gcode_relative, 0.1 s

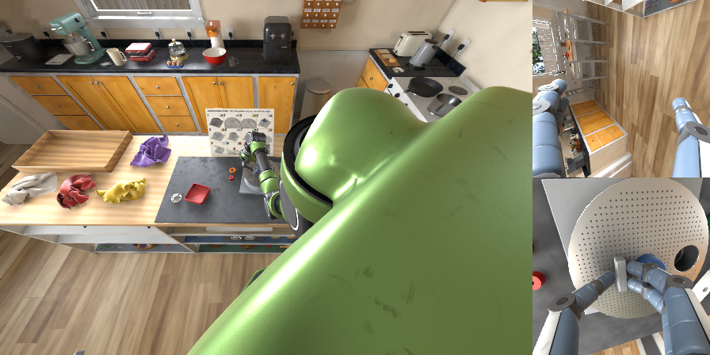R 497 -515 98, -17 -11 -98, -82 -53 21, 14, tips 0 -16 145, 12 15 147, -12 15 146. L 408 408 266, 71 41 -57, -49 -28 -82, 126, tips 0 75 145, 12 -74 147, -12 -74 147. Base. Head -54 56. Camera 75 -58 922, 33 -45 -83, -81 -59 0

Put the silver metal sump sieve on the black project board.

T1 G91 G1 X0.0 Y0.0 Z0.0 A0.0 B0.0 C0.0 S15.6
T2 G91 G1 X0.0 Y0.4 Z-0.1
